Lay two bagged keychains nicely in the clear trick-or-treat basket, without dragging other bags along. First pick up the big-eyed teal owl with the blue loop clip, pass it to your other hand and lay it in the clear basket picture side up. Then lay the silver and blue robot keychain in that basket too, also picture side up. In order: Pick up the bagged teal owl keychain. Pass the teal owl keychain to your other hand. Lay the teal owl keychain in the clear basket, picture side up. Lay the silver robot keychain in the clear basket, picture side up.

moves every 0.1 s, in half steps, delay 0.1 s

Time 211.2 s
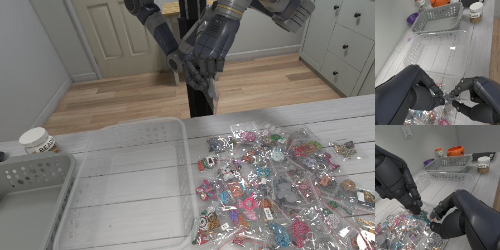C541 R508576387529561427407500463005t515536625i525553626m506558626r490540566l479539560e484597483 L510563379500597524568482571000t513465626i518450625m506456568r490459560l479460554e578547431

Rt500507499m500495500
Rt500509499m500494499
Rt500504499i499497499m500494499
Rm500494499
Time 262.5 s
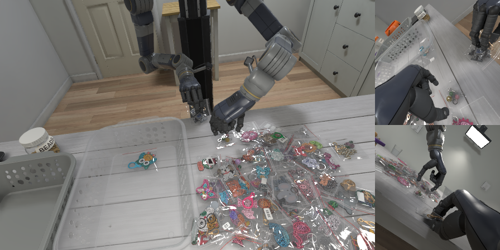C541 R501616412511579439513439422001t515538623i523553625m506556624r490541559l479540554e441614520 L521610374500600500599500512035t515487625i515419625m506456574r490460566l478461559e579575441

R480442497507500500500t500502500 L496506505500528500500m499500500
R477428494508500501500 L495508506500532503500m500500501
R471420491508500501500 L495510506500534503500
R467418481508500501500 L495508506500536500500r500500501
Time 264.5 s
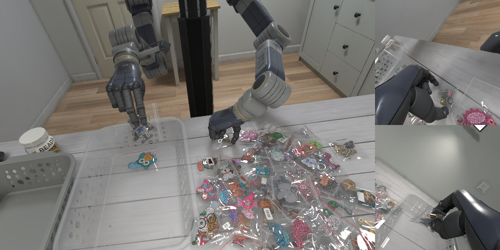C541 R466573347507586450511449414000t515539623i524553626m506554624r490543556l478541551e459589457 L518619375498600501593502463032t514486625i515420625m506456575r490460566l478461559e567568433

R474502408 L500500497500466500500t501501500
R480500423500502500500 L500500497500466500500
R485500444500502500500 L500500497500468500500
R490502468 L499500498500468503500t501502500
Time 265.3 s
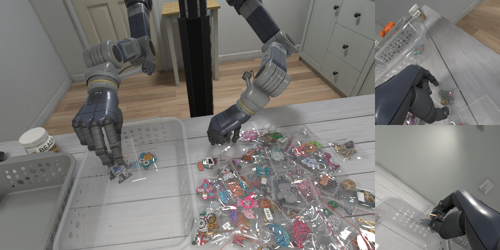C541 R459574322506587450510450414000t515539623i524553626m506554624r490543556l478541551e453568443 L518619372498600500600502509034t515487624i515420625m506456575r490460566l478461559e576578441

Rr500499502l501500502 L500484503t501505500i500496500e507490495
Ri499496499r500499503l501499502 L500468503t500506500i500495500
Rt501504499 L500456503t499504500
Rm500498500 L500462503i500498500
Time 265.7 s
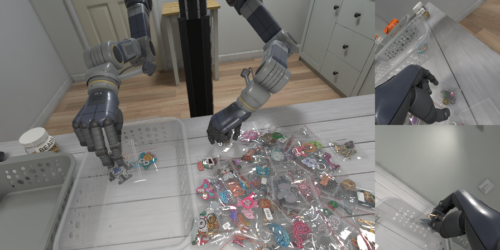C541 R459574322506587450510450414000t515539624i523553626m506554625r490542558l479541553e453568443 L518616372498600500599502513039t516491624i515417626m506456575r490460566l478461559e578577441

Rm500498499l500500501 L500474503
Ri500496498 L498486504
Rt501505498m500498499
L498498501
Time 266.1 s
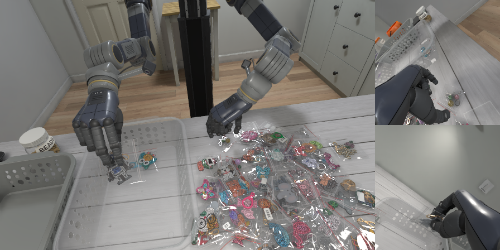C541 R459574322506586450510450414000t515538624i524553626m506554625r490542559l478540554e453568443 L518610372498600500599502513042t515492624i515415626m506456575r490460566l478461559e578575440

Ri499496499
hold
L500498503
hold
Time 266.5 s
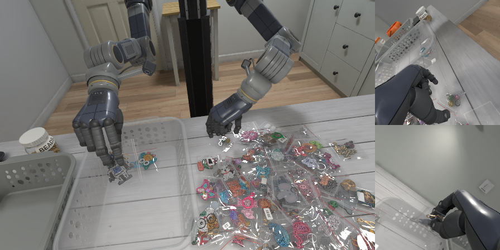C541 R459574322506586450510450414000t515538624i524552626m506554625r490542559l478541554e453568443 L518610372498600500599502513042t515492624i515415626m506456575r490460566l478461559e578575440

hold
hold
hold
hold
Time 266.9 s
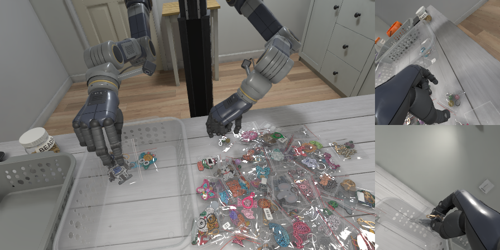C541 R459574322506586450510450414000t515538624i524552626m506553625r490542559l478541554e453568443 L518610372498600500599502513042t515492624i515415626m506456575r490460566l478461559e578575440

hold
hold
hold
hold
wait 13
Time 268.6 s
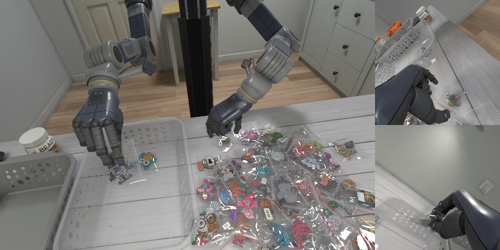C541 R459574322506586450510450414000t515538624i524552626m506554625r490542559l478541554e453568443 L518610372498600500599502513042t515492624i515415626m506456575r490460566l478461559e578575440

hold
hold
hold
hold
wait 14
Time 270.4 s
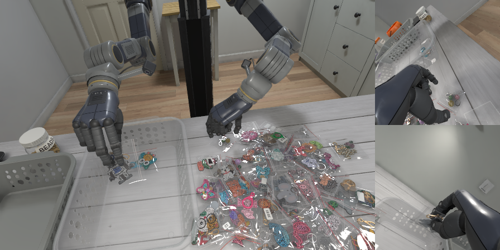C541 R459574322506586450510450414000t515538624i524552626m506554625r490542559l478541554e453568443 L518610372498600500599502513042t515492624i515415626m506456575r490460566l478461559e578575440

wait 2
R498508501 L500490503
R497520500 L500482503
R497538495 L500468503
R496552491 L502454503
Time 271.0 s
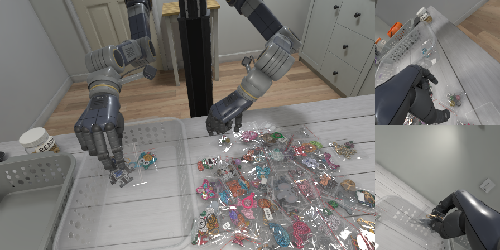C541 R459577321505586450510450414000t515538624i524552626m506554625r490542559l478541554e453568443 L518608372498600500599502513042t515492624i515415626m506456575r490460566l478461559e578574440

R495566489 L517448507
R496574488 L532448511
R498572490 L556450517e533480509
R496562491 L574452521e542480515
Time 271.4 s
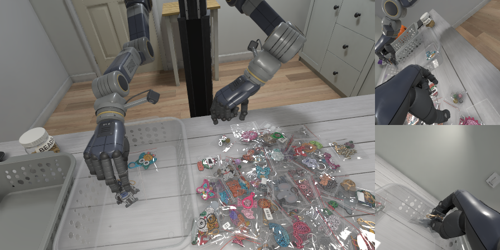C541 R459593318506587450510450414000t515538624i524552626m506554625r490542559l478541554e452569443 L524597374498600499599502513042t515492624i515415626m506456575r490460566l478461559e581571439

R496548501500500500500 L584452526e545484519
R498538514504500499500 L587454527e543484519
R497530524508500501500 L580456524
R496524532510500503500 L568462521
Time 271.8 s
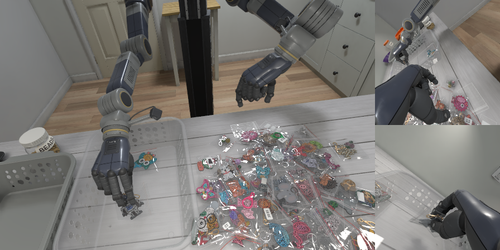C541 R458604318506588452510452413000t515538624i524552626m506554625r490542559l478541554e450566442 L543586378498600499599502513042t515492624i515415626m506456575r490460566l478461559e592567444

R495524535510500500500 L546472514
R495522535510500500500 L526484509
R495522531511500502500 L509494506
R495524528513500501500
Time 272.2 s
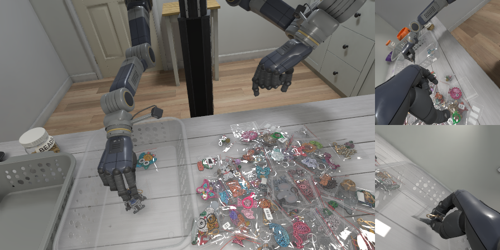C541 R457609325504591459510459409000t515538624i524552626m506554625r490542559l478541554e451575447 L552581381498600499599502513042t515492624i515415626m506456575r490460566l478461559e597565447

R495522528513500501500
R497520527510500500500
R498516521508500501500t500505499
R498510514506500501500
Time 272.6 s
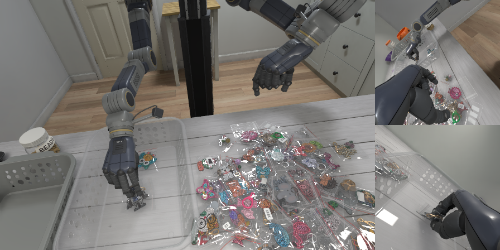C541 R457615330504594467510467406000t515538624i524552626m506554625r490542559l478541554e451579449 L552582381498600500599502513042t515492624i515415626m506456575r490460566l478461559e597565447

R499504508
hold
R498498504
hold
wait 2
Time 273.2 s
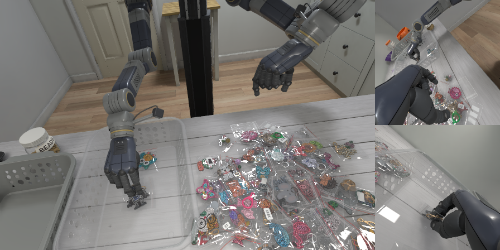C541 R456616331503595469511469406000t515538624i524552626m506554625r490542559l478541554e451580450 L552582381498600500599502513042t515492624i515415626m506456575r490460566l478461559e597565447

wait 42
Rt501504499i499497499m500499500
Rt500497500i500505500m500506500r500500502l501500502
Rt500486501i501517501m500517501l500500502
Rt500480500i502526500m500521500r500497504l501498503
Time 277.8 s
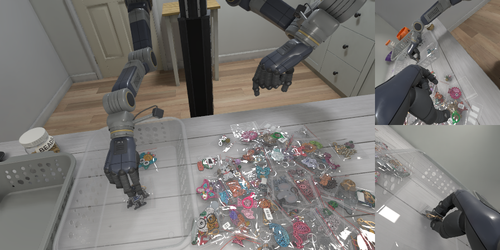C541 R456616331503595469511469406001t515538624i524553626m506555625r490542560l478540554e451580450 L552582381498600500599502513042t515492624i515415626m506456575r490460566l478461559e597565447

Ri499518499m500516500r500498504l501498503
Rl501499503
Rr500500502
Rr500501502
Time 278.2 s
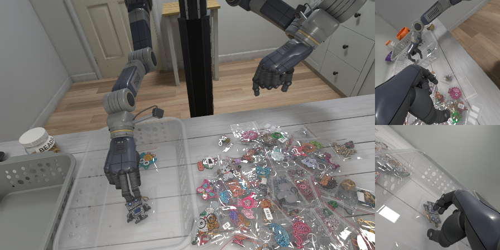C541 R456616331503595469511469406042t515519624i524576625m506576625r490540564l479538558e451580450 L552582381498600500599502513042t515492624i515415626m506456575r490460566l478461559e597565447

Rt500499500
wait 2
R498498504503500500500
R497498507507500500500
R498496511511500502500
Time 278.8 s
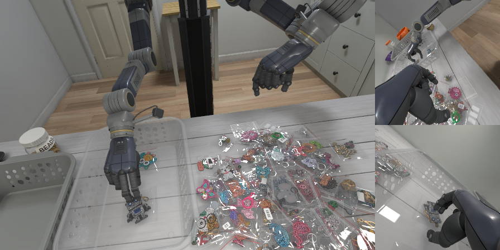C541 R456616332503595470511470405044t515517624i524576625m506577625r490540566l479539559e451580449 L552582381498600500599502513042t515492624i515415626m506456575r490460566l478461559e597565447

R498496514516500501500
R498494514518500502500
R497490517521500502500
R497478517518500502500
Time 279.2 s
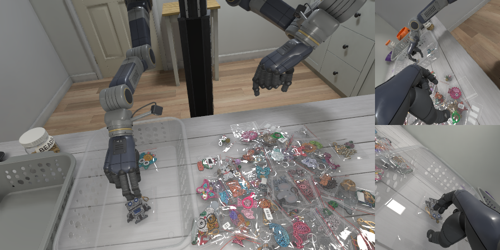C541 R456616334502598481511481403044t515517624i524576625m506577625r490540566l479539559e451576447 L552582381498600500599502513042t515492624i515415626m506456575r490460566l478461559e597565447

R496462515514500502500
R496442512510500500500
R498422511
R500408510
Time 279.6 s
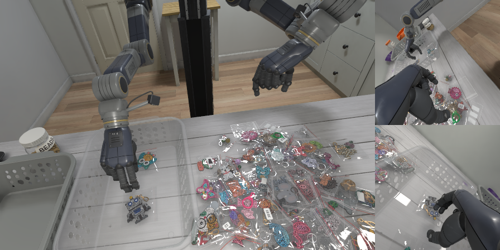C541 R456608337501600492511492401044t515517624i524576625m506577625r490540566l479539559e450570444 L552582381498600500599502513042t515492624i515415626m506456575r490460566l478461559e597565447

R500404510
R499412508501500502500
R497430507
R497452507
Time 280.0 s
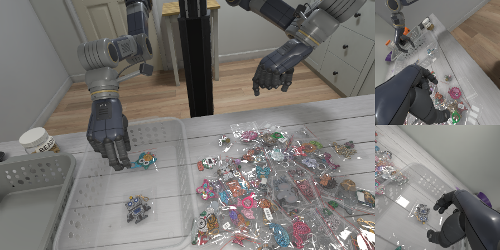C541 R456588338501600492511492401044t515517624i524576625m506577625r490540566l479539559e451564442 L552582381498600500599502513042t515492624i515415626m506456575r490460566l478461559e597565447

R496472505
hold
hold
hold
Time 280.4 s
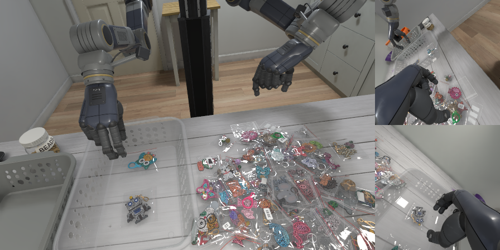C541 R456581339500600493511493401044t515517624i524576625m506577625r490540566l479539559e451560440 L552582381498600500599502513042t515492624i515415626m506456575r490460566l478461559e597565447

hold
hold
hold
hold
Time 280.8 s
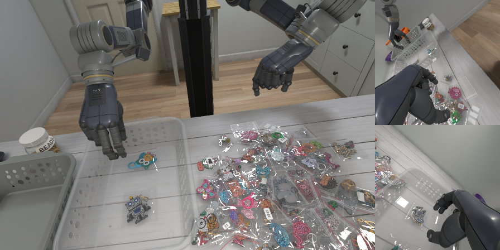C541 R455581339500600493511493401044t515517624i524576625m506577625r490540566l479539559e451560440 L552582381498600500599502513042t515492624i515415626m506456575r490460566l478461559e597565447

hold
hold
hold
hold
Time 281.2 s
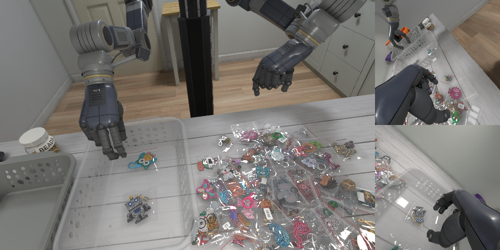C541 R456581339501600493511493401044t515517624i524576625m506577625r490540566l479539559e451560440 L552582381498600500599502513042t515492624i515415626m506456575r490460566l478461559e597565447

done
